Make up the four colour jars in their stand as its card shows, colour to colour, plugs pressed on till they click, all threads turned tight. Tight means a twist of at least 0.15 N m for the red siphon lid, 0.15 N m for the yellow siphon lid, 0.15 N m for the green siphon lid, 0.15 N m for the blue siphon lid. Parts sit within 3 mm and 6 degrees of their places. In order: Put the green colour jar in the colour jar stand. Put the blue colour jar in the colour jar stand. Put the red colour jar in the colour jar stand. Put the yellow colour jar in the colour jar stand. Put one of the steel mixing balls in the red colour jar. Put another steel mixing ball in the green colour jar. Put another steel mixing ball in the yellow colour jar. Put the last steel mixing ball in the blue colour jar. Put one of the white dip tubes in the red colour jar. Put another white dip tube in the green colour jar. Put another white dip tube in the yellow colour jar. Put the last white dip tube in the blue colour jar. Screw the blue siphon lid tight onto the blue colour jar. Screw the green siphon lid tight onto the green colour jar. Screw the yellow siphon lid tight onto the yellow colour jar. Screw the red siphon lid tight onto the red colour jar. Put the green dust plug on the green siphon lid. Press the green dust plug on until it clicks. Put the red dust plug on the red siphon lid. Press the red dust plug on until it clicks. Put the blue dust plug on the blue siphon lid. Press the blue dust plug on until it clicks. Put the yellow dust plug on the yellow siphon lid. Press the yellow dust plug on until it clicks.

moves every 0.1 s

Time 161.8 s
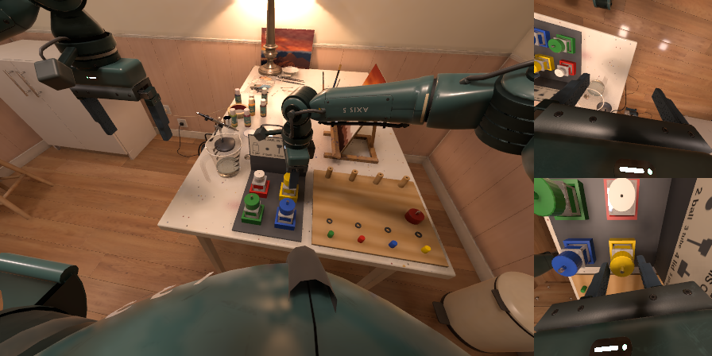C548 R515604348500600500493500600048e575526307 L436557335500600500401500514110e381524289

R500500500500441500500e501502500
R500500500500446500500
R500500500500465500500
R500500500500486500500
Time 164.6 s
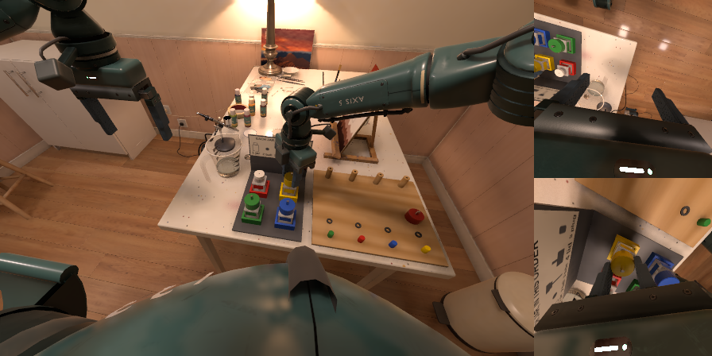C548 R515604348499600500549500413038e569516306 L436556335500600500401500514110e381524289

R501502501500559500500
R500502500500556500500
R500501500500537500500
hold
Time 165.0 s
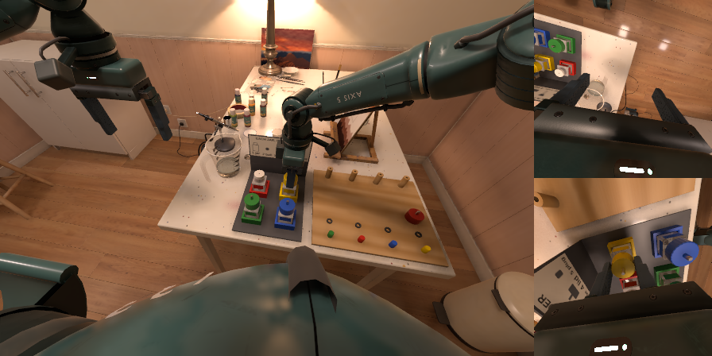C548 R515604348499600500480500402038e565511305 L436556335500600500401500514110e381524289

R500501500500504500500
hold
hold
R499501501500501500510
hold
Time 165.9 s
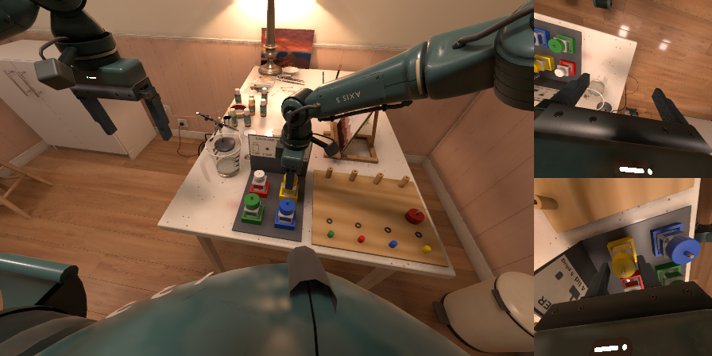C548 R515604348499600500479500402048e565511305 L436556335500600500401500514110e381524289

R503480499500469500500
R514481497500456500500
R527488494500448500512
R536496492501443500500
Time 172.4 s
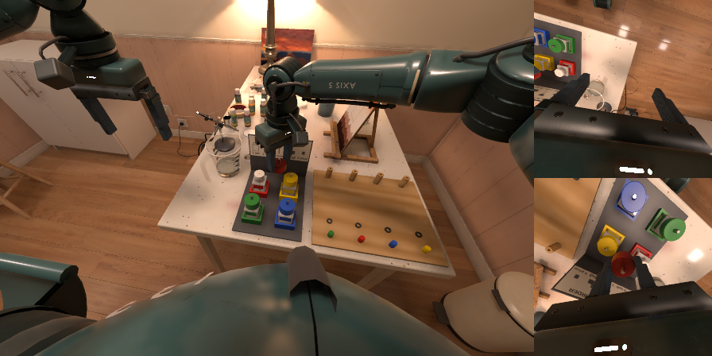C548 R503592349500600500420500440038e566523308 L436556335500600500401500514110e381524289

R465516508500491500500
R478515506501494501500
R490510503501497501500
hold
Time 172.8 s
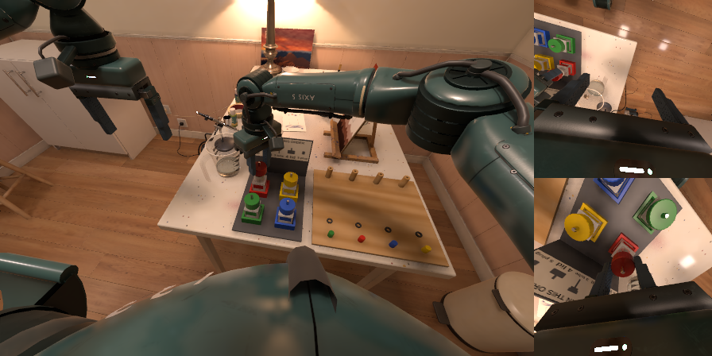C548 R493597351499600500426500433038e554528309 L436556335500600500401500514110e381524289

hold
R500500500
hold
R500505501
R500510501
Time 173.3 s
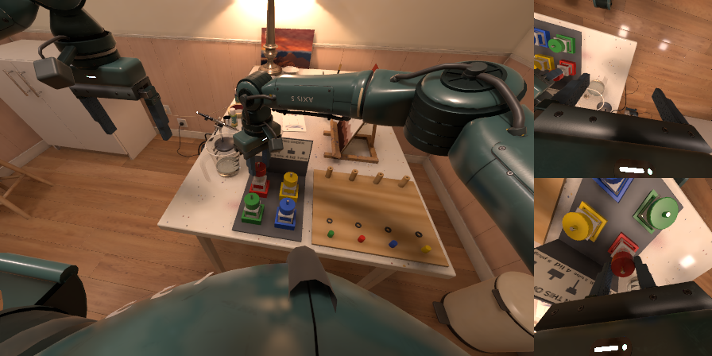C548 R492598351499600501426500433038e554528309 L436556335500600500401500514110e381524289

R500513500
R500512500
R500508500
R500504500500503499500
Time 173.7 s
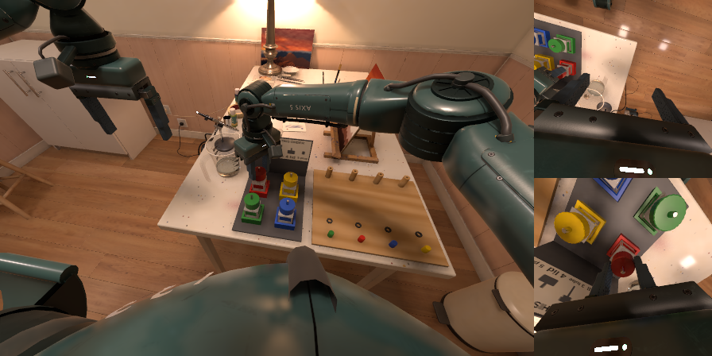C548 R492602351499600501426500433038e554531309 L436556335500600500401500514110e381524289

R500502500500522500500
R500502501500543500500
R501502501500555500500
R500502500500557500500
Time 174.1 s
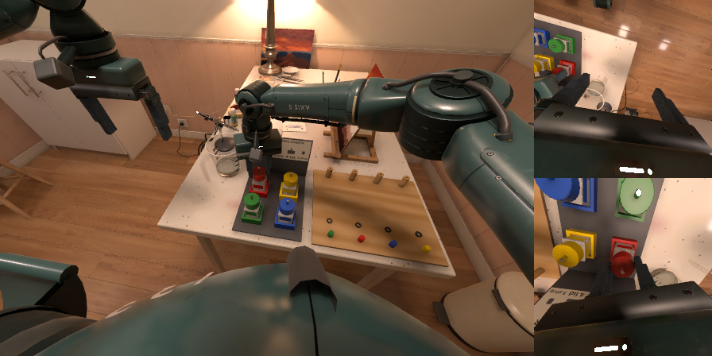C548 R492602351500600500401500486038e553530309 L436556335500600500401500514110e381524289

R501502500500558500500
R500502500500558500500e497492499
R500502500500558500500
R500502500500557500500
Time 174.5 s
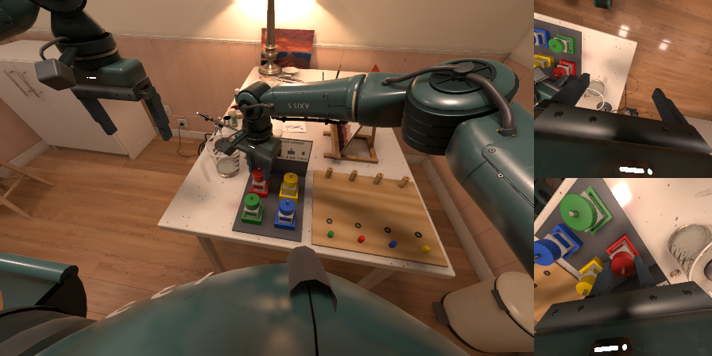C548 R492603351499600501422499563038e552528309 L436557335501600500401500514110e381524289

R500502500500557500500
R500502500500558500500
R500502500500558500500
R500502500500558500500
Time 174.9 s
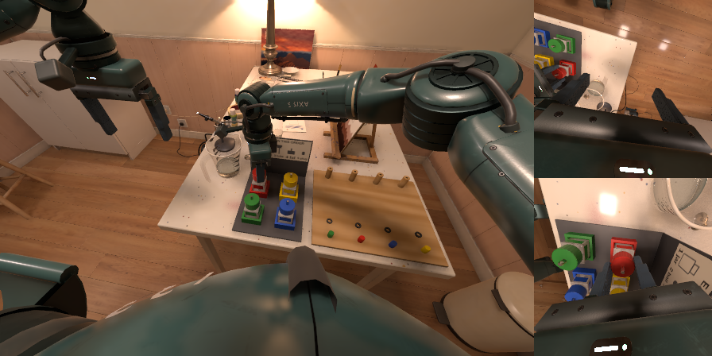C548 R493603351499600500492500600038e551526308 L436557335500600500401500514110e381524289

R500502500500558500500
R500502500500557500500e496492498
R500502500500557500500
R500502500500557500500
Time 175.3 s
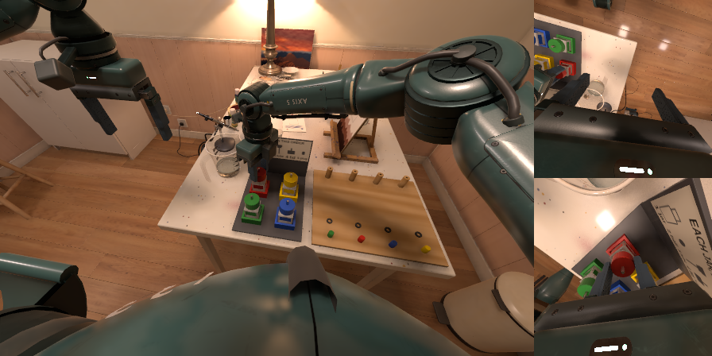C548 R493603351499600500567500575038e550523308 L436556335500600500401500514110e381524289

R500502500500558500500e498498500
R500502500500558500500
R500502500500558500500e498499500
R500502500500557499500e500503500
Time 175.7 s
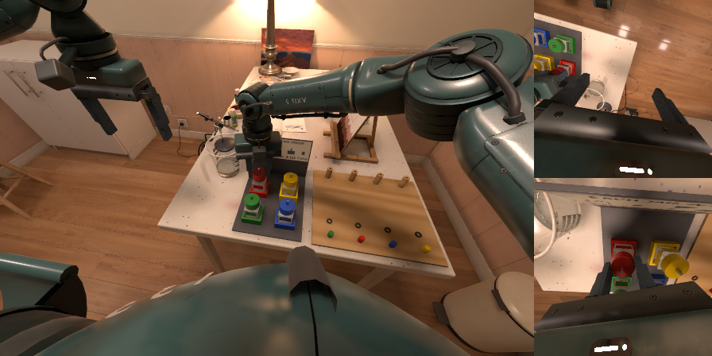C548 R493603351499600501599501513038e549522308 L436557335500600500401500514110e381524289

R500502500500558500500
R500502500500558500500e499502501
R500502500500558500500
R500502500500557500500
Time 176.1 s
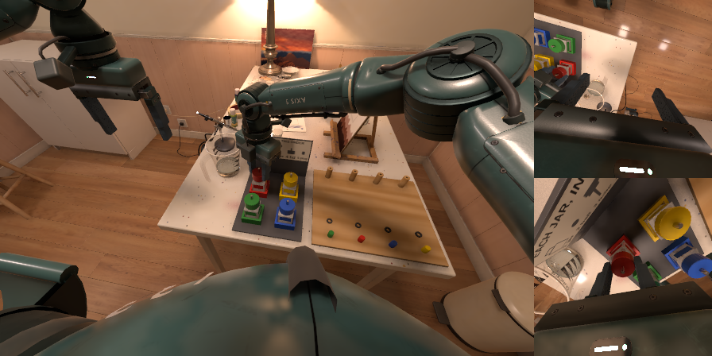C548 R492603351499600501571501429038e549522308 L436556335500600500401500514110e381524289

R500502500500557500500e501503501
R500502500500558500500
R500502500499558500500
R500502500499554500510
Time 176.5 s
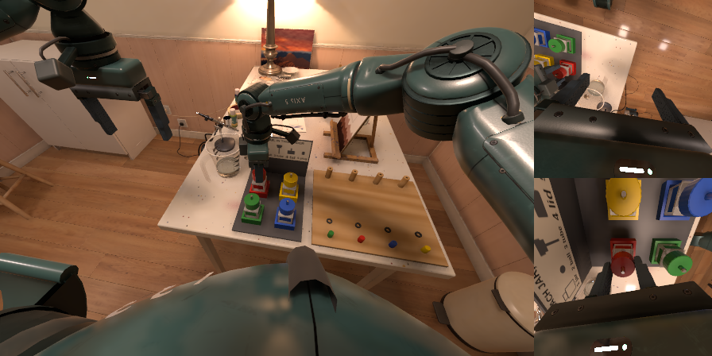C548 R492603351499600500498500400038e549522307 L436556335500600500401500514110e381524289

R500502500500535500500
R500502500500514500500
hold
hold
hold
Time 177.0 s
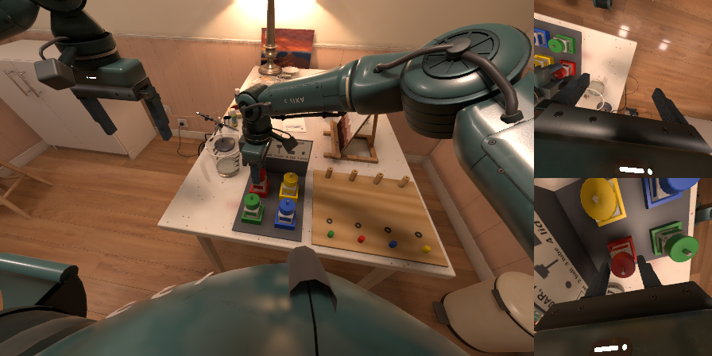C548 R492604351499600500477500403048e548521307 L436556335500600500401500514110e381524289

R500500500500477500500
R500500500500454500500
R500500500500443500500
R500500500500442500500
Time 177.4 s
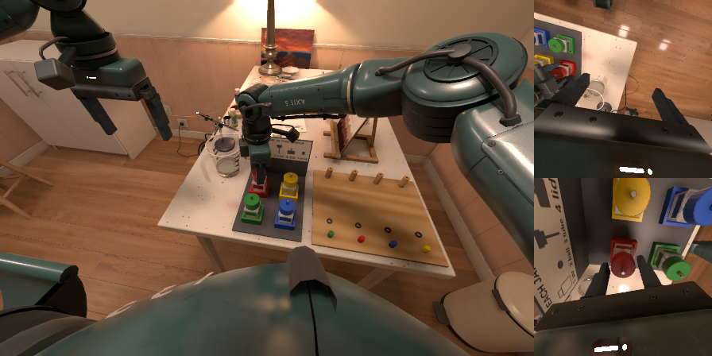C548 R492604351499600500528500404048e549523308 L436556335500600500401500514110e381524289

R500500500500442500500
R501500501500442500500
R500500500500442500500
R500500500500441500500
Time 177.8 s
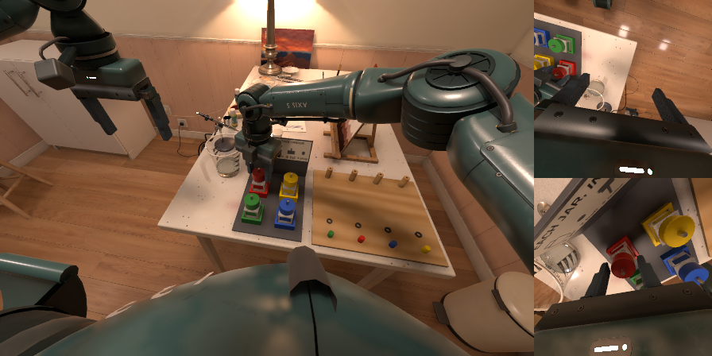C548 R492604351500600500585500447048e551526308 L436556335500600500401500514110e381524289

R500500500500442500500
R500500500500442501500
R500500500500442501500
R500500500500441500500
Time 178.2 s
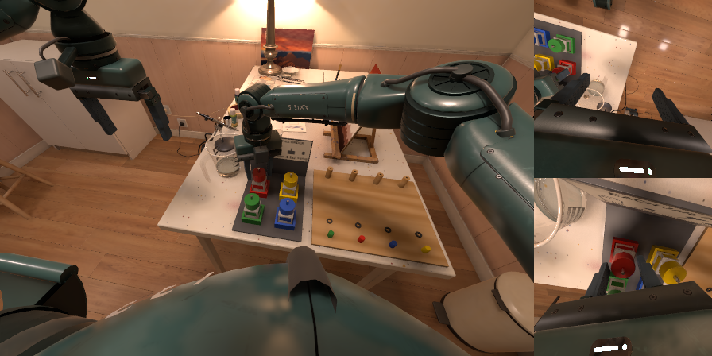C548 R492604351499600500596501526048e552529309 L436556335500600500401500514110e381524289

R500500500500442500500
R500499500500442500500
R501500500500442500500
R500500500500441500500
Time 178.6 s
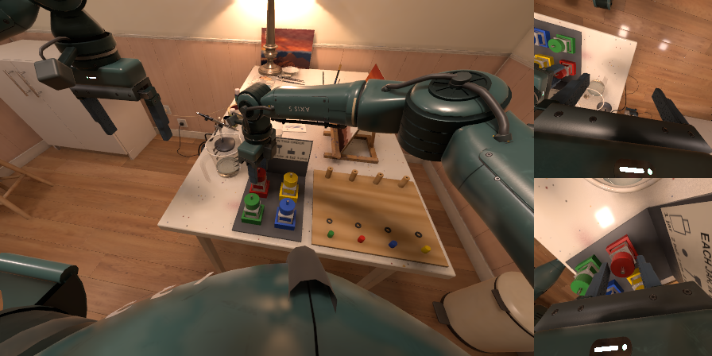C548 R492603351500600501536500593048e553531309 L436556335500600500401500514110e381524289

R500500500500442500500
R500500500500442500500
R500500500500442500500
R500500500500446500500
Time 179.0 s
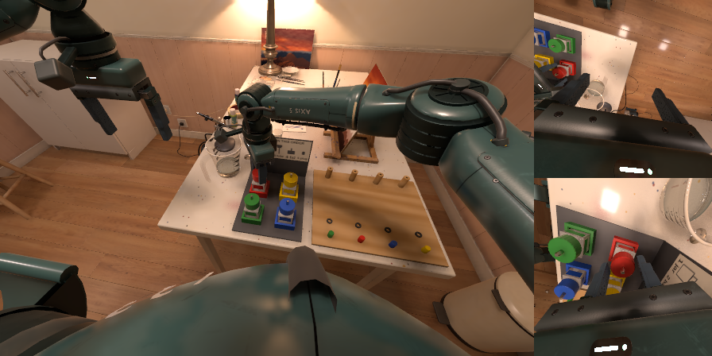C548 R492604351500600501455499589048e554533309 L436556335500600500401500514110e381524289

R500500500500465500500
R500500500500486500500
hold
R500500500500500500485
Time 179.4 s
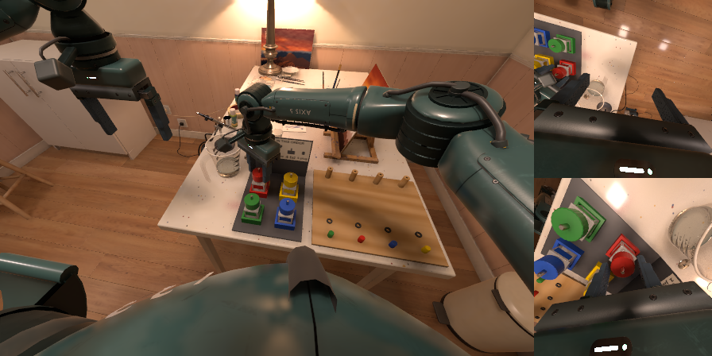C548 R492603351499600501429499571048e554534309 L436556335500600500401500514110e381524289

hold
hold
hold
R500500500500504500500
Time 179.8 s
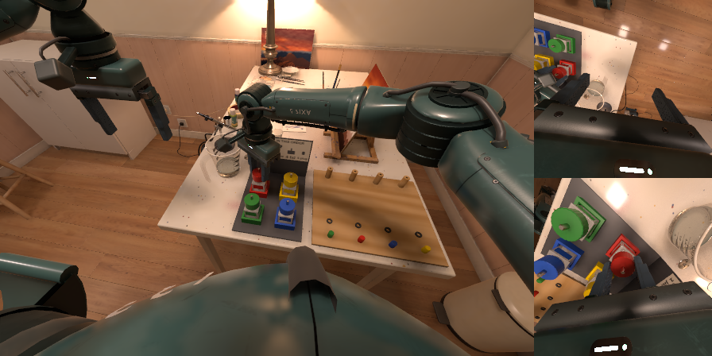C548 R492603351499600501429499571038e554534309 L436556335500600500401500514110e381524289

R500500500500523500500e498496500
R500500500500544500500
R500500500500556500500
R500501500500558500500
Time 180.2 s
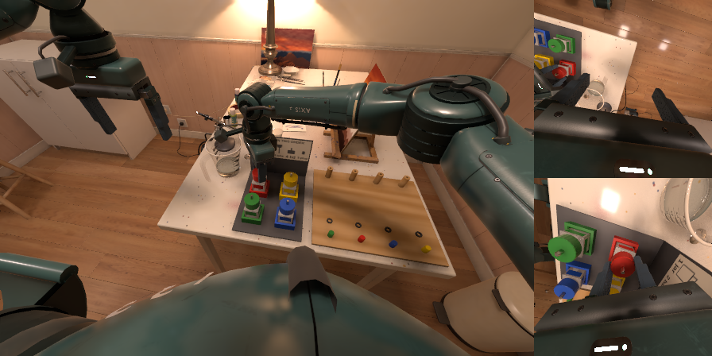C548 R492603351500600501474499596038e554532309 L436556335500600500401500514110e381524289

R500501500500558500500
R500500500500559500500
R500500500500559500500
R500501500500558500500e496493500
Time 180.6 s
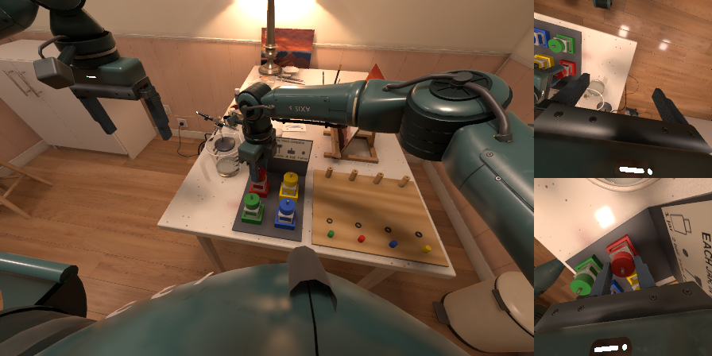C548 R493603351500600500554500584038e553530309 L436556335500600500401500514110e381524289

R499501500500558500500
R499501501500559500500
R500501501500558500500
R500501500501558500500
